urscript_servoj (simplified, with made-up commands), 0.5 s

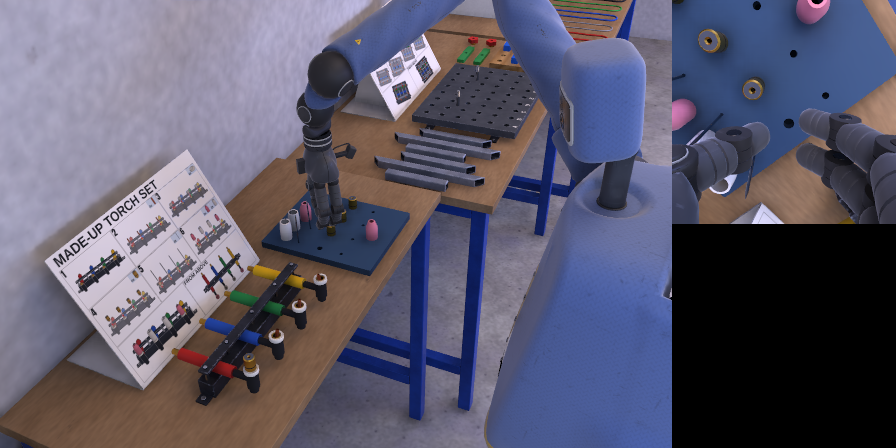R joints 135 29 -126 117 -63 29 31, 667 -131 85, 0 0 -100, -79 62 0, 22, tips 0 -23 177, 15 21 178, -15 21 178. Torso joints 505. Base. Camera -79 963 998, 45 -68 -58, -86 -52 -5
servoj([2.3558, 0.5085, -2.1939, 2.0445, -1.0927, 0.5093, 0.5372])
rq_move(219)
set_thumb([0.000, -0.023, 0.177])
set_index([0.015, 0.021, 0.178])
set_middle([-0.015, 0.021, 0.178])
set_torso([0.505])
set_base([0.000, 0.000, 0.0000])

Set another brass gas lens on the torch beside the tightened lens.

servoj([2.3290, 0.5748, -2.2006, 2.0354, -1.1434, 0.4715, 0.2674])
rq_move(218)
set_middle([-0.015, 0.022, 0.178])
set_base([0.000, 0.000, -0.0002])
